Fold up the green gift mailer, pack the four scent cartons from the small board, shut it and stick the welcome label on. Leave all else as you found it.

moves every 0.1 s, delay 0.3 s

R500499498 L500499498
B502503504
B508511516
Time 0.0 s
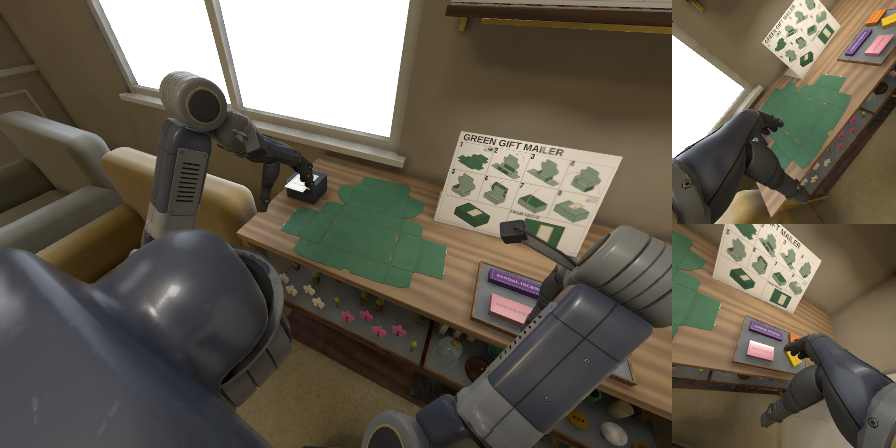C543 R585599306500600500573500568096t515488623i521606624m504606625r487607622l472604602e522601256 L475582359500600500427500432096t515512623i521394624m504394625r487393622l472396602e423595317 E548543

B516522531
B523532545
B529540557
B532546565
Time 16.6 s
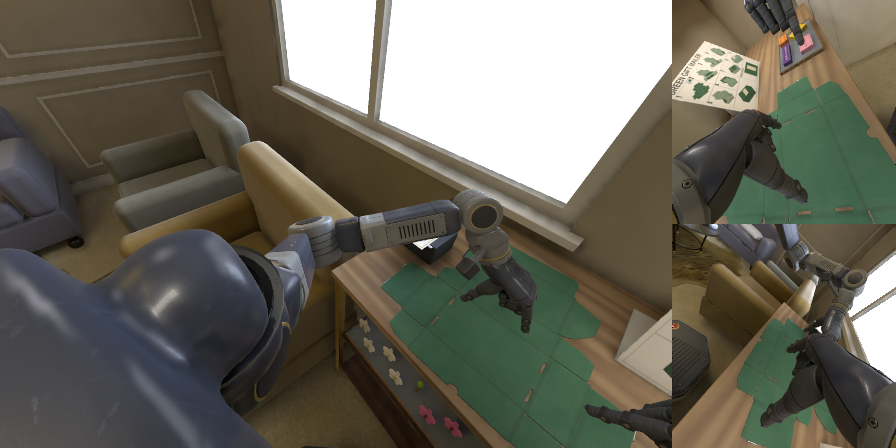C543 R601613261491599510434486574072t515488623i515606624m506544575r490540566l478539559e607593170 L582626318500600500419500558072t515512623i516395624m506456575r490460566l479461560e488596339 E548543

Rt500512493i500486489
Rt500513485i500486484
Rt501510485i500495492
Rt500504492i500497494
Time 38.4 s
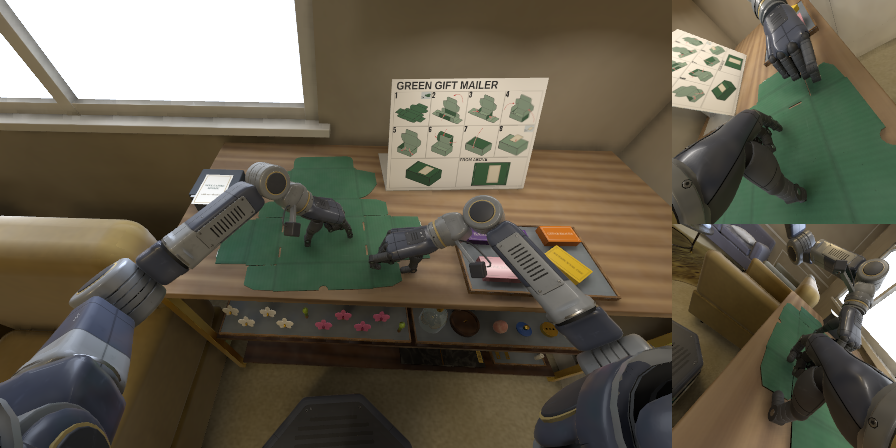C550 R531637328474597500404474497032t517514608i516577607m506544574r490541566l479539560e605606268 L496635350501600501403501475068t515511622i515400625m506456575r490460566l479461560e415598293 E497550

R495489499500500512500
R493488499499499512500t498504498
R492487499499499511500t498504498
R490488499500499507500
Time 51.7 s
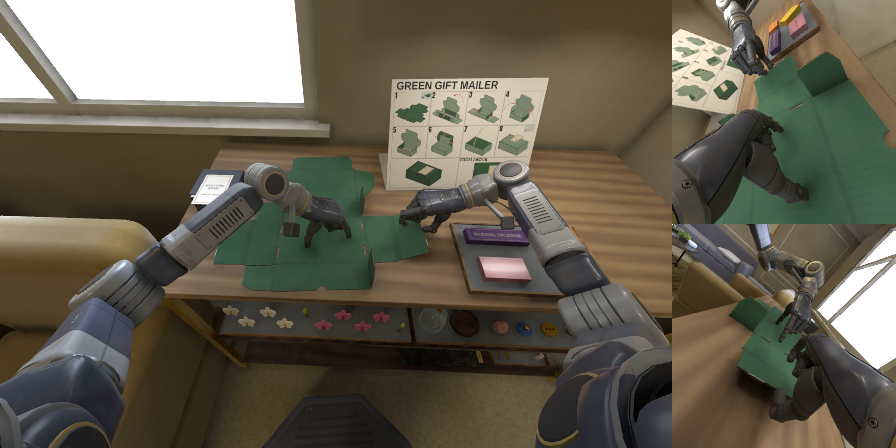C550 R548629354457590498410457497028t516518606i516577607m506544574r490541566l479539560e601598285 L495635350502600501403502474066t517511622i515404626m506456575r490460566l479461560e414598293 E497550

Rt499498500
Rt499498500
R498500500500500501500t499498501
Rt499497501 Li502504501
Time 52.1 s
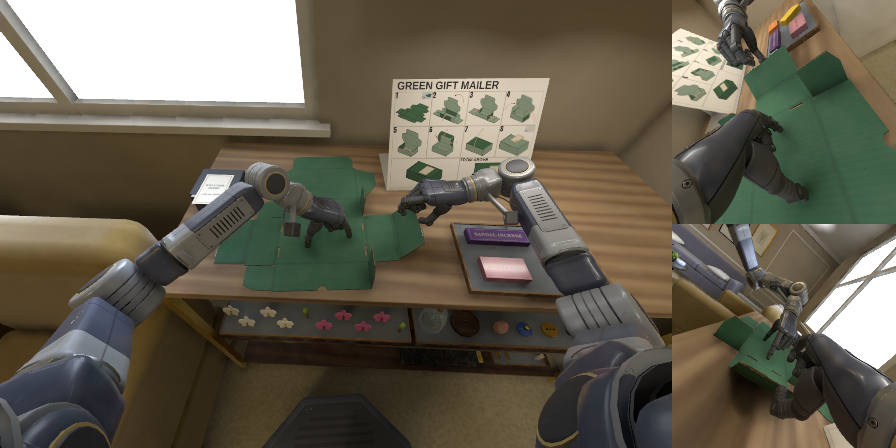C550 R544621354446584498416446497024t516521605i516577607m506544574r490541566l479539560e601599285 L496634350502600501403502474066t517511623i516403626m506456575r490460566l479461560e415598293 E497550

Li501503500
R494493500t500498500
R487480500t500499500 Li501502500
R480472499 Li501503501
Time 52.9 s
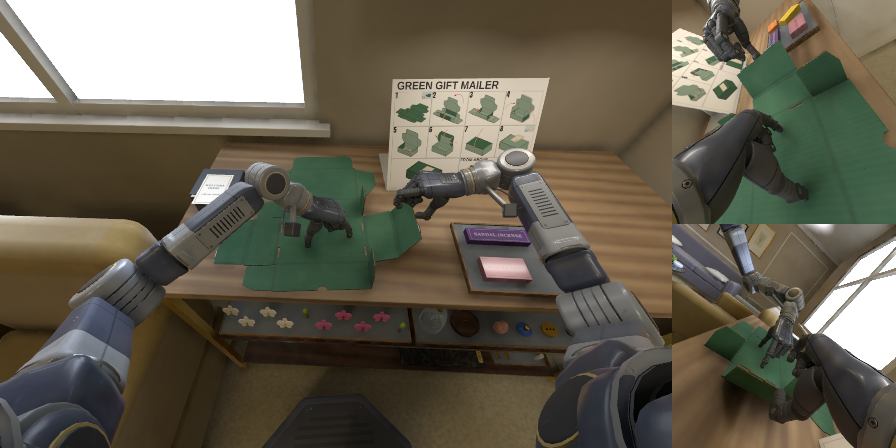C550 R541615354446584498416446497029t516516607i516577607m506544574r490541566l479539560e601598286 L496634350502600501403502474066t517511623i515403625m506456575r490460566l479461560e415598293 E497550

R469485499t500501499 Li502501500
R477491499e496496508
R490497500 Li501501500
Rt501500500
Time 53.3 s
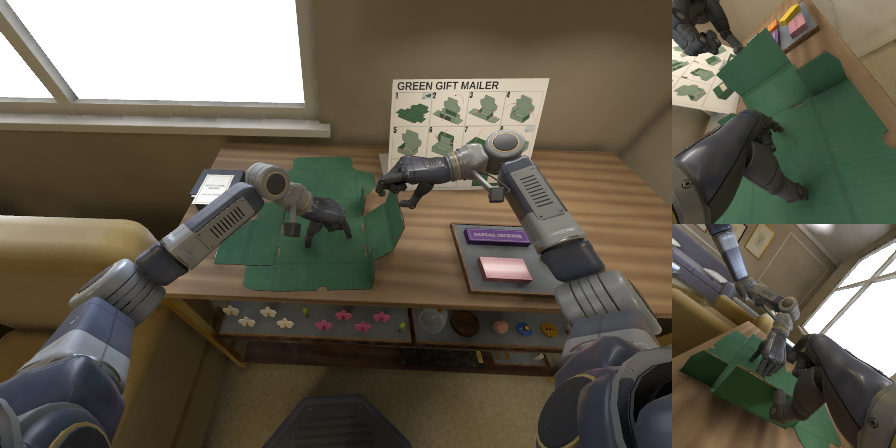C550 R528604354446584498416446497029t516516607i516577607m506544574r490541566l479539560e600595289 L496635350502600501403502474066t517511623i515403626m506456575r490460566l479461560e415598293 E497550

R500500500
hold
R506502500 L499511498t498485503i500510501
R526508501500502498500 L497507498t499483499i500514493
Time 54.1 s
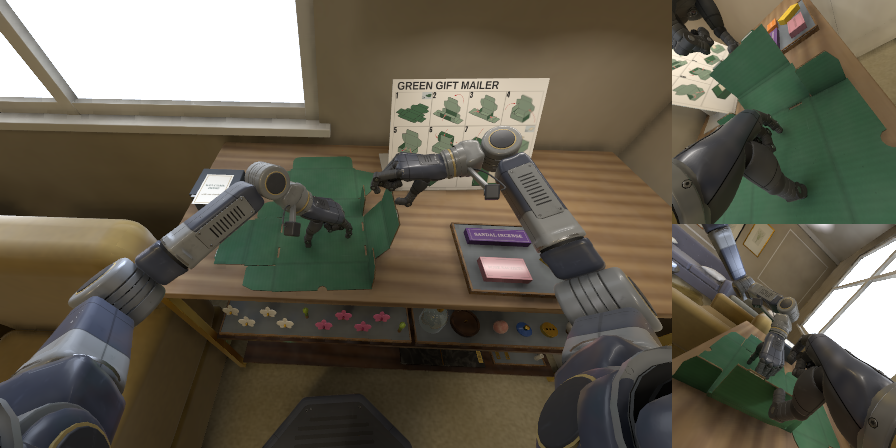C550 R527603354447585499415447498028t516517607i516577607m506544574r490541566l479539560e600595289 L496634350501600501403501474062t517508623i515405624m506456575r490460566l479461560e415598293 E497550

R477493495499505484500 L457477484501506494500t500494493i500503496e473501478
R457491494499506483500 L455488478501508493500t500493499i501507498m500500499r500500499l500500499e474508470
R447495494499506484500 L456496475501508493500t500500499i500500499r499500500l500501500e478513467
R448506494499505485500 L461503474500507494500t500500498i500500499e484515467
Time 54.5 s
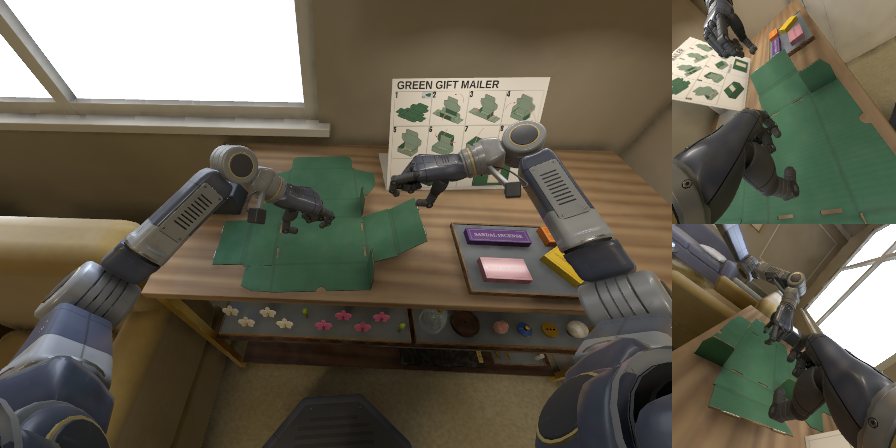C550 R537605354461592501408461505028t516517607i516577607m506544574r490541566l479539560e605591285 L481623347503600501402503479032t516486609i516421610m506456575r490460566l479461560e407595289 E497550

R453518495499504487500 L466509475500506496500t500502498i500498499e488514469
R458530497499503490500 L471514475500506498500t500500499m500500501
R461539498499502492500 L475518475499505499500
R462543498499502492500e472504519 L477519475499504500500r501500500
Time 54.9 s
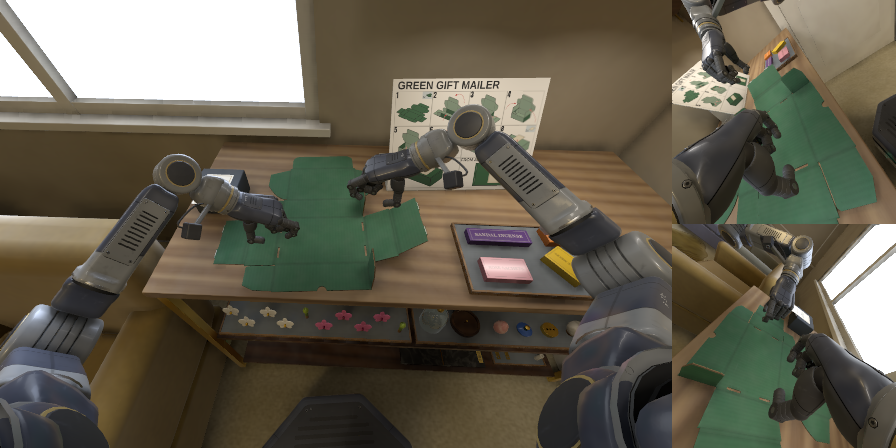C550 R517606351484599501402484513028t516517607i516577607m506544574r490541566l479539560e602581295 L464622337513599502401513489028t516483607i516423608m506456574r490460566l479461560e398600275 E497550

R467539498499502493500 L480517478499503501500
R482522498500501496500 L489509487
L497502496l500499500
L501500499500500500500
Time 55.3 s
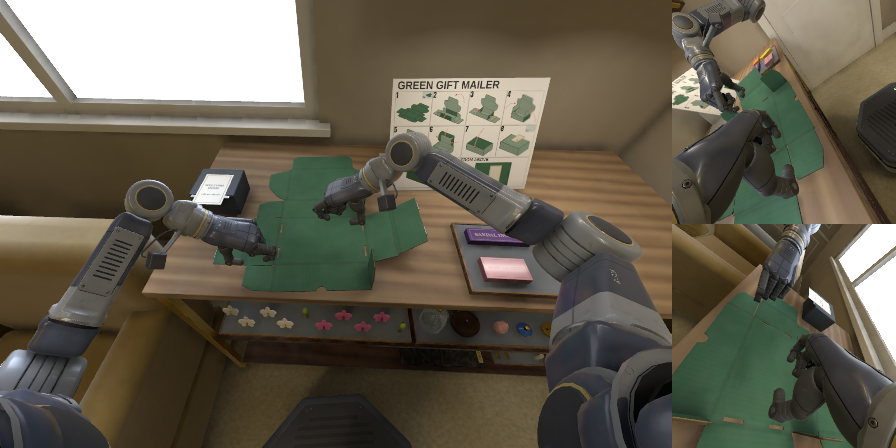C550 R500623351498600499401498517028t516517607i516577607m506544574r490541566l479539560e591581304 L453630326514599501401514496028t516483607i516423607m506456575r490460566l479461560e395606262 E497550

hold
hold
hold
hold
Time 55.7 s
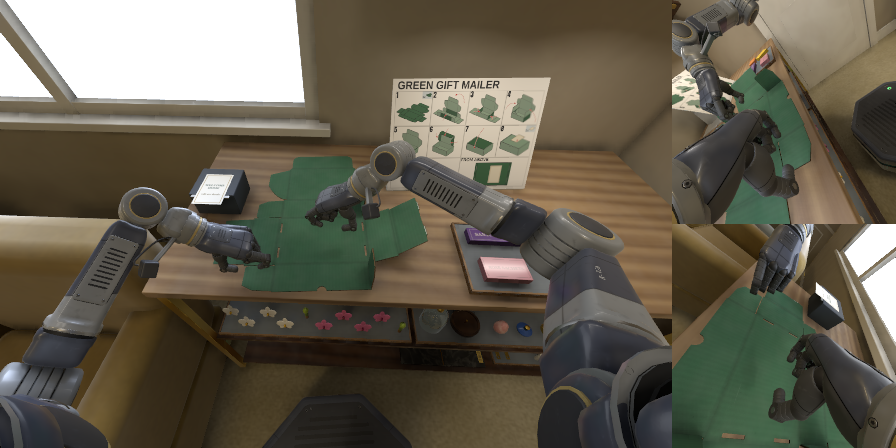C550 R498626350500600499402500517028t516517607i516577607m506544574r490541566l479539560e587581306 L451631324514599501401514496028t516483607i516423607m506456575r491460566l479461560e395608258 E497550

hold
R500499498
hold
hold
hold
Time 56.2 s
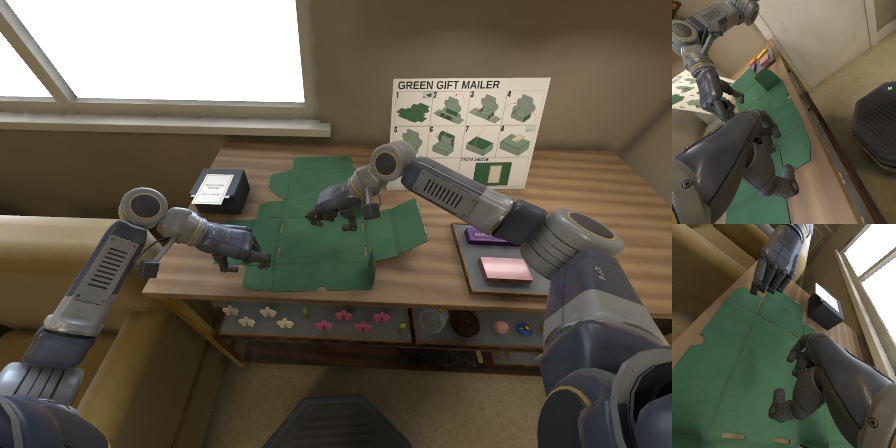C550 R498626350500600499402500517028t516517607i516577607m506544574r490541566l479539560e588582306 L451631324514599501401514496028t516483607i516423607m506456575r491460566l479461560e395608258 E497550

Rt500499502i500502503m500500501
Rt501494510i501509512m499502515
Rt501485516i502520517m499514536
Rt499476513i504521512m500545546
Rt499479506i505514504m501558533
Rt500487501m501541513
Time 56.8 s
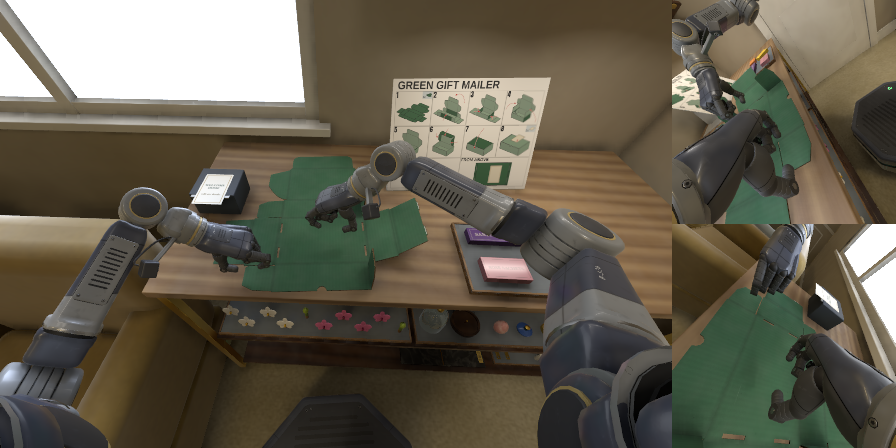C550 R498626350500600499402500517036t517513613i516584617m505544584r490541566l479539560e588582306 L451631324514599501401514496028t516483607i516423607m506456575r491460566l479461560e395608258 E497550

Rt499495500i504504500m501523501
Rt499498500
hold
R501506499 L500502499
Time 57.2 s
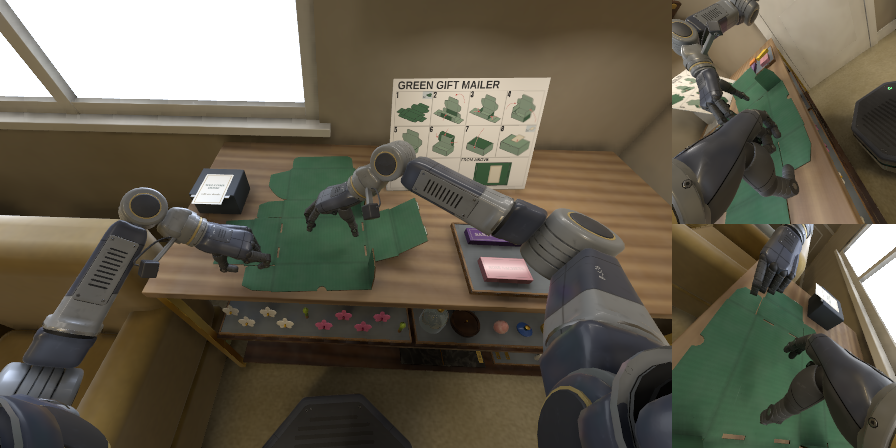C550 R498626350500600499402500517096t517489623i521603625m506600626r490541566l479539560e588582306 L451631324514599501401514496028t516483607i516423607m506456575r491460566l479461560e395608258 E497550

R500520499501500500500 L500507499
R500529499 L499510500
R500527499e497511497 L500509500
R500518499 L500507499
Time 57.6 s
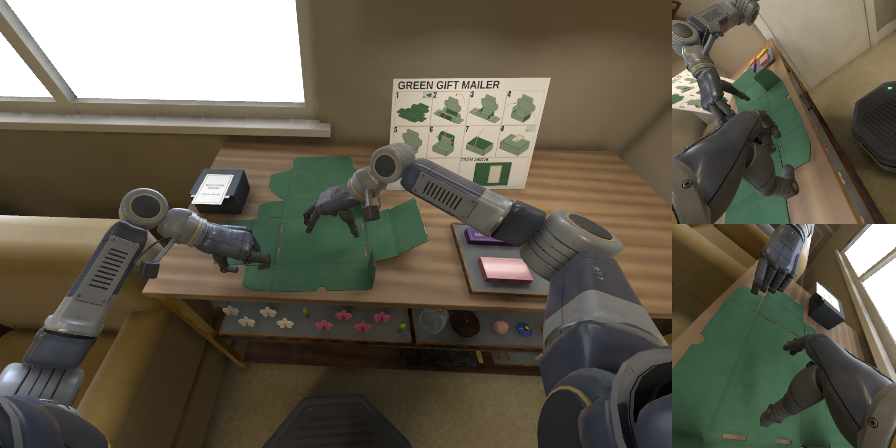C550 R498628350500600500402500517096t516488623i524606624m506606625r490541566l479539560e588582306 L451632324514599501401514496028t516483607i516423607m506456575r491460566l479461560e395608258 E497550

R502515498
hold
hold
Rm499500502
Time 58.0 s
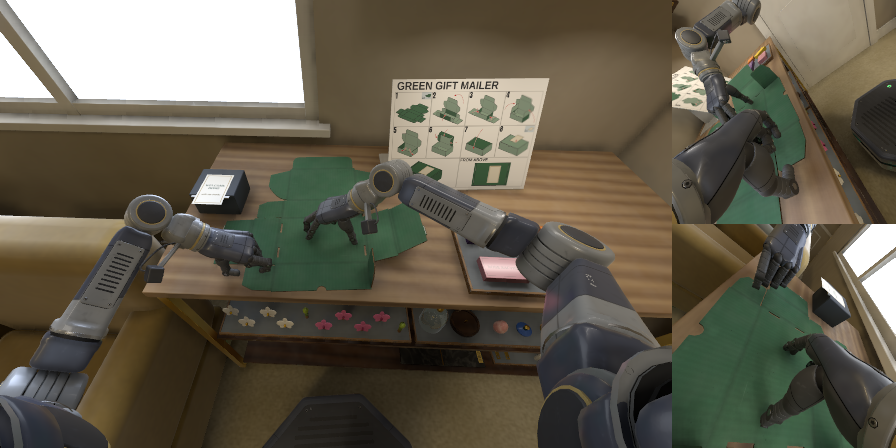C550 R497635351497600502402497518096t515487623i524605624m507607624r490541566l479539560e587587305 L450636325514599501401514496028t516483607i516423607m506456575r491460566l479461560e396610258 E497550

hold
Rt500502501
L501500501
Rm499501503
Rt500503501
L500499501
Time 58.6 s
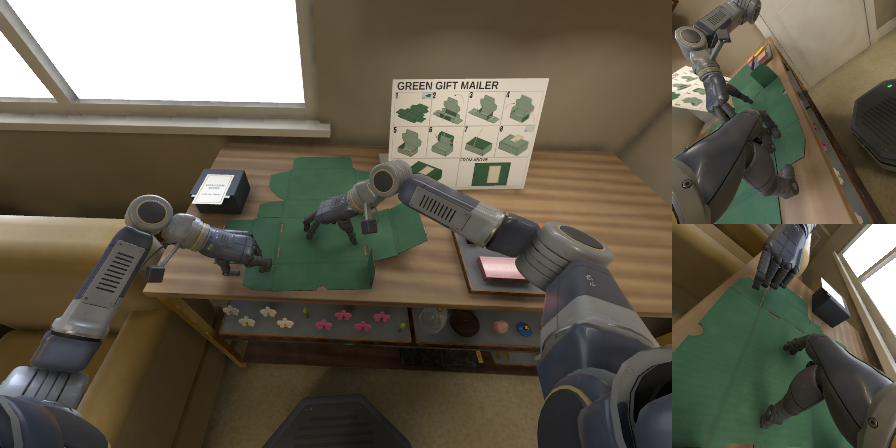C550 R497635352497600502402497518096t515487623i524605624m507606624r490541566l479539560e587587305 L450636325514599501401514496028t516483607i516423607m506456575r491460566l479461560e396610258 E497550

hold
L500501501
L500506500
Rm498501501 L500510500499501500500
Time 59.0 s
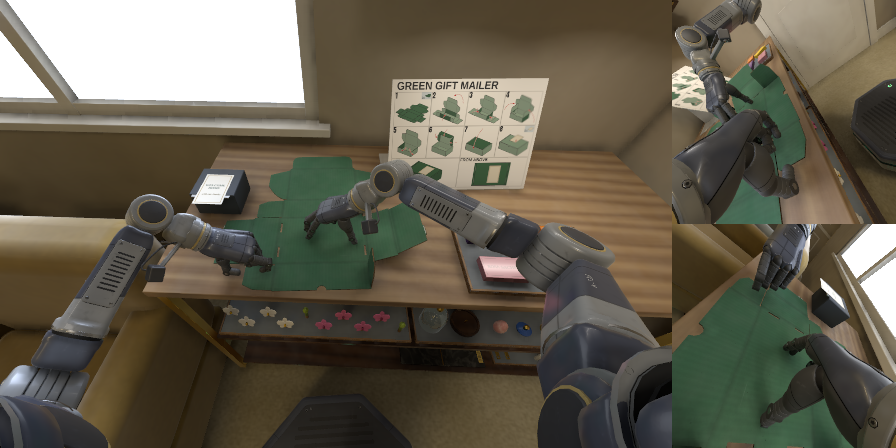C550 R497635352496600502402496518096t515487623i524605624m507606626r490541566l479539560e587587305 L450636326514599501401514496028t516483607i516423607m506456575r491460566l479461560e396610259 E497550

L502508500
L506503501
L509502501
Rt500503501m499502501 L509502501e501499501
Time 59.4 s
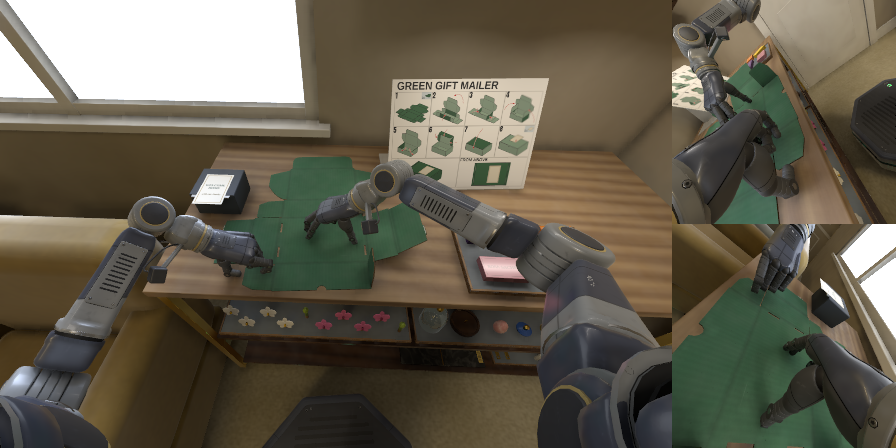C550 R497635352496600502402496518096t515487623i524605624m507606626r490541566l479539560e587587305 L451638326514599500401514497028t516483607i516423607m506456575r491460566l479461560e397610258 E497550

L507499500500500495500e501501498
L505497500500500490500
L504496500500500489500t500497499
Rt500504501 L504496500500500489500
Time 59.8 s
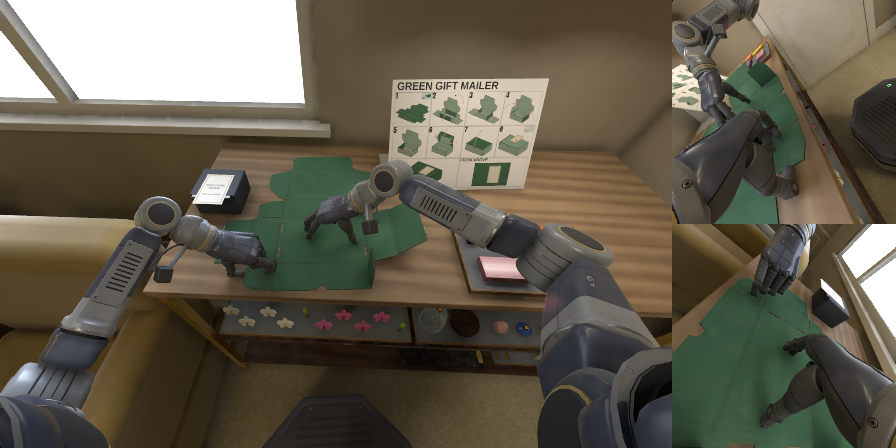C550 R497635352497600502402496517096t515487623i524605624m506606625r490541566l479539560e588587305 L453638326513599500401513497030t516485607i516423607m506456575r491460566l479461560e397610259 E497550

L504494500500500487500t500496498
Rm498503501 L504491500500501486500t500495498
Rt501505502 L504490500500501487500
Rm498504501 L505490500500500487500t499494497
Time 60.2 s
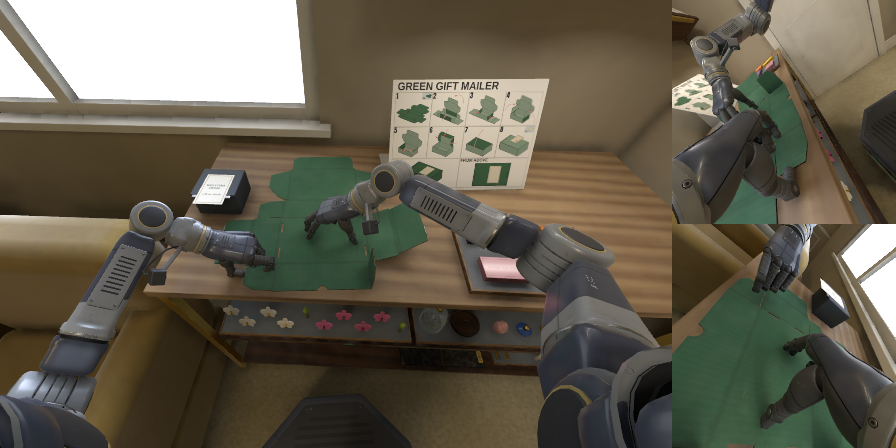C550 R497635352496600502402496518096t515487623i524605624m506605625r490541566l479539560e588587304 L453637326526596501404526496031t516486608i516423607m506456575r491460566l479461560e399613257 E497550

L507489500500500487500
Rt502506502 L508487500501501488500t498495498
Rt503506502 L510488500500501492500
Rt504506502 L513490500
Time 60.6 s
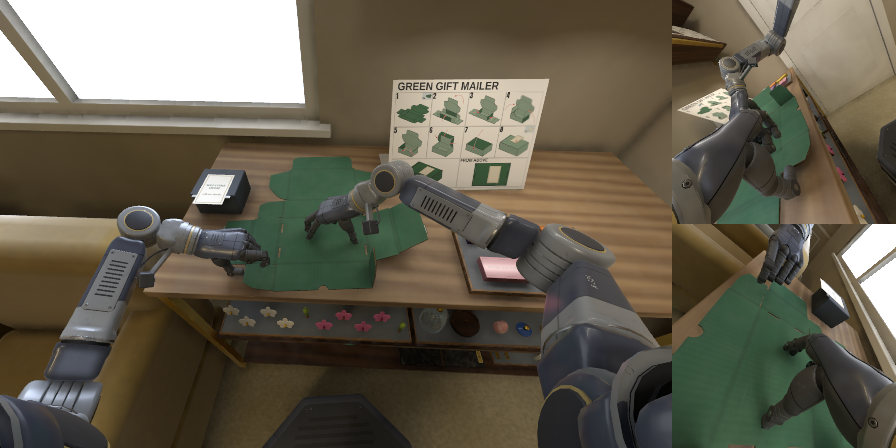C550 R497635352496600502402496517096t514486622i524605624m506605625r490541566l479539560e588587304 L453633326542591501409542497030t517485607i516423607m506456575r491460566l479461560e401615255 E497550

Rm499505501 L515490501t498499499e499498503
Rt505506502 L517490501t498501500e499498504
L519491501t498502501e501500505
Rt506506502m499504500 L521492502500500499500t498503501e503501505
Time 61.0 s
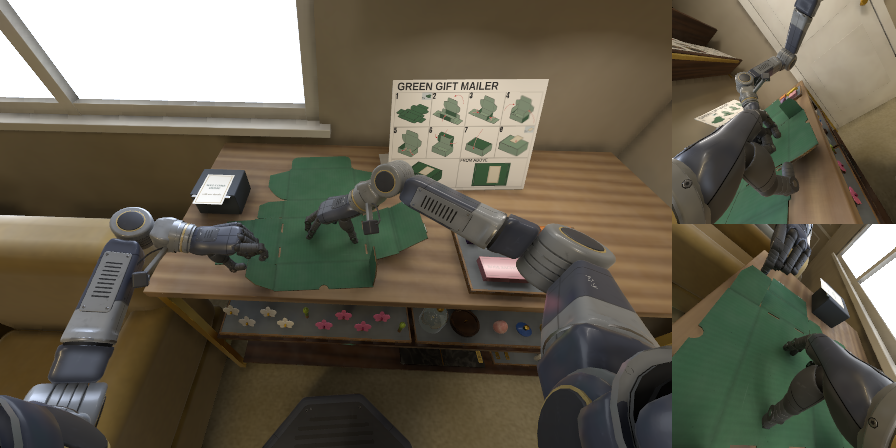C550 R497635352497600502402496517096t513487623i524605624m506606625r490541566l479539560e588587305 L456626326554584502416554497025t517480605i516423607m506456575r491460566l479461560e402616255 E497550

Rt506505502 L522497504500493502500t499504501
L522503505499486505500t499504501
Rt506505502 L524508505499482504500t499506501
Rm499503501 L525509505500482500500t500504501
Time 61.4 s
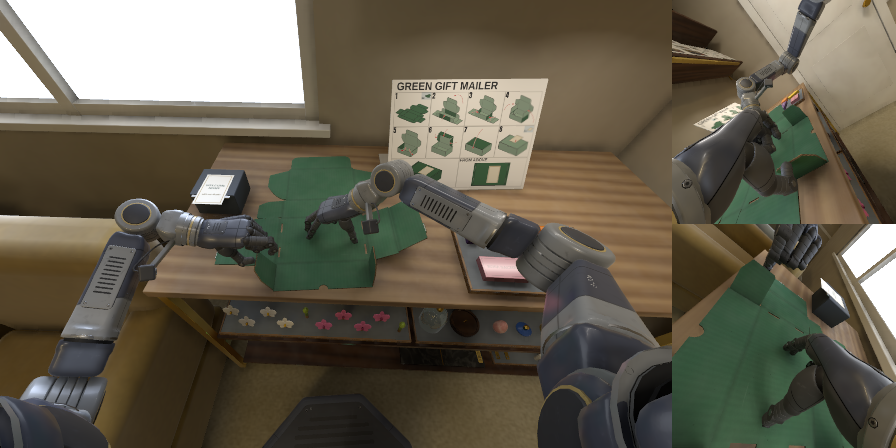C550 R497635352497600502402497517096t513488623i524605624m506607625r490541566l479539560e587587305 L462621326554584502416554497025t516479605i516423607m506456575r491460566l479461560e401615257 E497550

Rt506505501m499503501 L522509504501482499500
L519511504500481500500e524518477
L515514504500481500500e528517475
Rt507505502 L512516504501482500500t501500500
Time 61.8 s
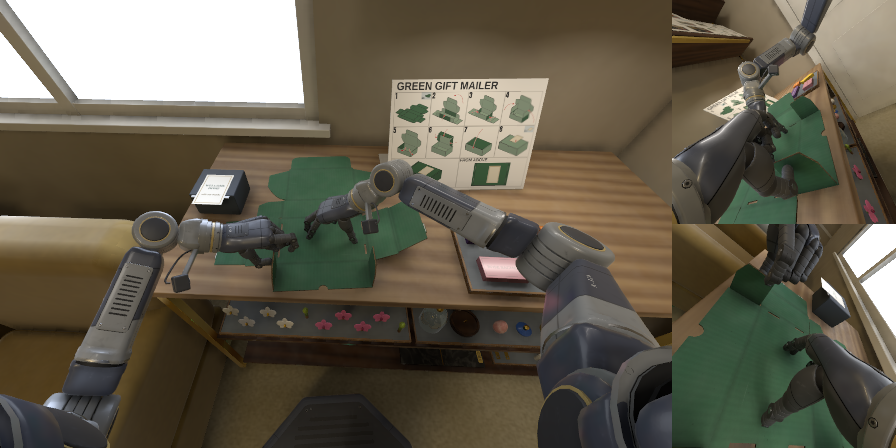C550 R497635352497600502402497517096t514488623i524605624m506607625r490541566l479539560e587587305 L472623328547587513416549476029t515484607i516423607m506456575r491460566l479461560e407621251 E497550

L510516503501486500500
Rm499502502 L509515502500491500500t501499499
Rt507505501 L506513501500496500500
L503510501t501499499
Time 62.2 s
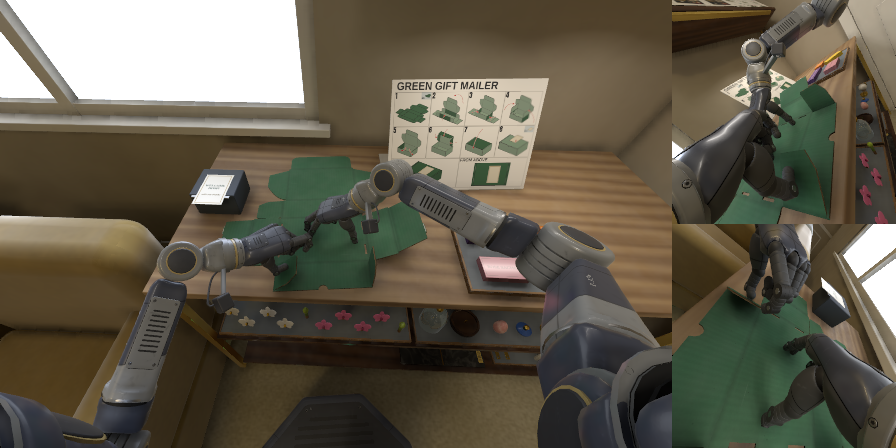C550 R497635352497600502401497517096t514488623i524605624m507607625r490541566l479539560e587587305 L479629331542587526426549454030t515485607i516423607m506456575r491460566l479461560e420629240 E497550

Rm498502501 L502508501
L502508501t502499500
Rt507504501 Lt503500500
hold
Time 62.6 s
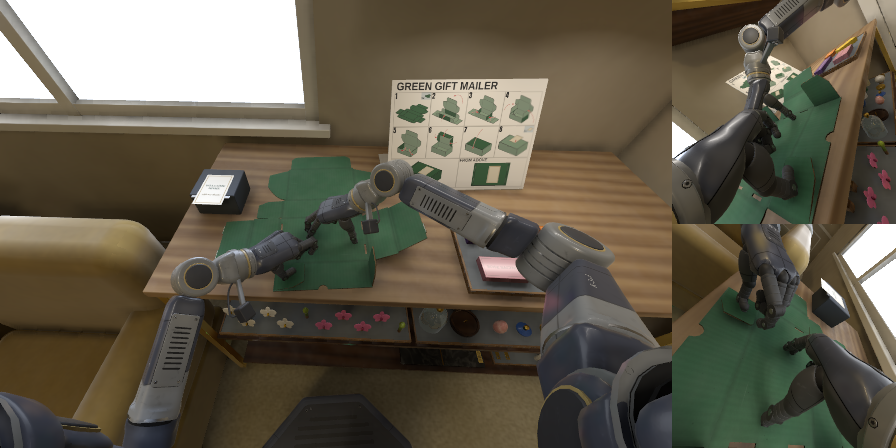C550 R497635352497600502402497517096t515488623i524605624m507607626r490541566l479539560e587587305 L481633331539587530431550448029t515484607i516423607m506456575r491460566l479461560e429632236 E497550

Rm499501501
L497498501500504498500t504501500
L490482500500509498500
Rt507503500 L480468500499513500500t503501500
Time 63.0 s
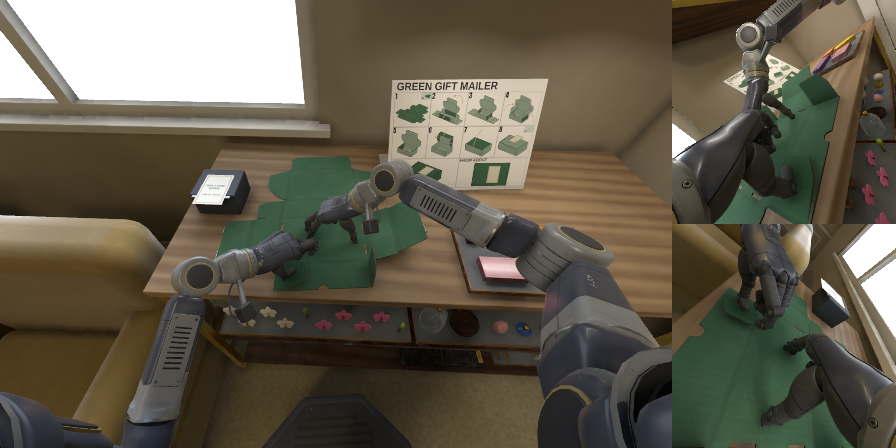C550 R497635352497600502401497517096t515488623i524605624m506607625r490541566l479539560e587587305 L481633331538588529430548448028t514483606i516423607m506456575r491460566l479461560e429631236 E497550

Rm498500501 L473464500498517503500t501500500
Rt508503500 L470469509497516505500t499500500
Rm498500501 L468477523497511507500t498500500
Rt505504501 L470487537497506509500t498500500e472461544
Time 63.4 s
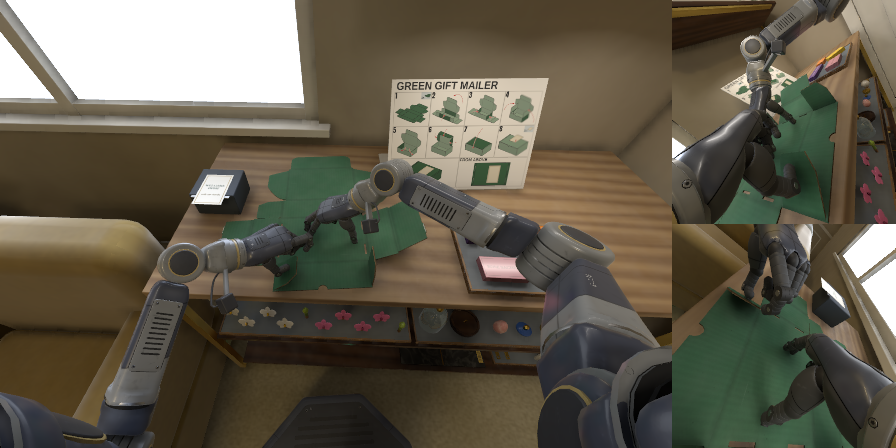C550 R497635352497600502401497517096t515488623i524605624m507608625r490541566l479539560e587587305 L478628330541588525425548454029t518483607i516423607m506456575r491460566l479461560e415627243 E497550

Rt502504501 L474498546497502509500e483463543
Rt503504501 L477507550500499510500e493471537
Rt500505501 L479513550504496511500e500480529
Rt504504502m498501502 L482520548509494512500e504488520
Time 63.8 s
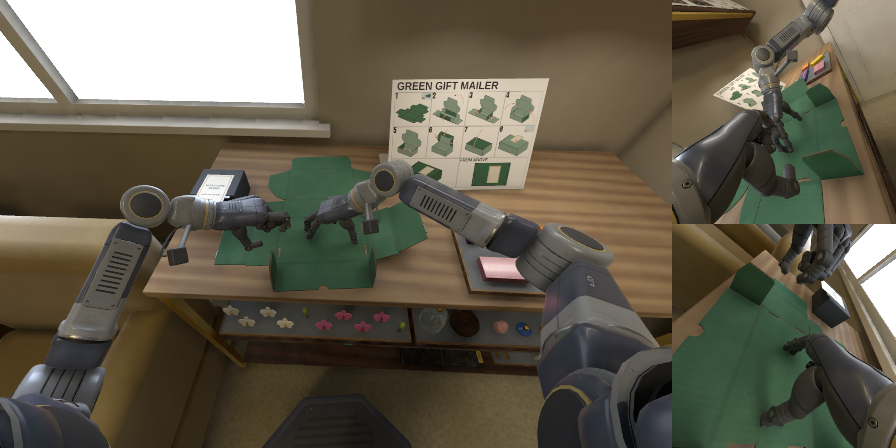C550 R497635352497600502401496517096t516487622i524605624m507606625r490541566l479539560e587587304 L463616339534593512412536468029t517483607i516423607m506456575r491460566l479461560e399610262 E497550

Rt503504501 L485527546513493513500e506495513
Rt502504501 L487532544515492515500
L487533544516491515500
Rt504504502 L490525533513494511500
